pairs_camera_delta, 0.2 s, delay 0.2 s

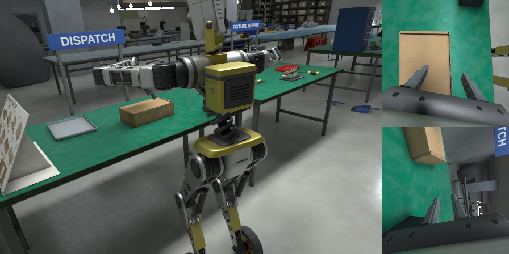R 45 -222 1542, -74 7 67, -28 -94 -20, 28. L -228 -183 1445, 41 74 53, 47 33 -82, 79. Base. Camera 552, -4 -92 -40

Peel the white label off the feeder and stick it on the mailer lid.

R: position x=+0 y=+0 z=+0 | L: position x=+0 y=+1 z=+0 rotation rx=+0.1 ry=-0.1 rz=+0.0 | base forward=-59 left=+7 turn_left=-12.2
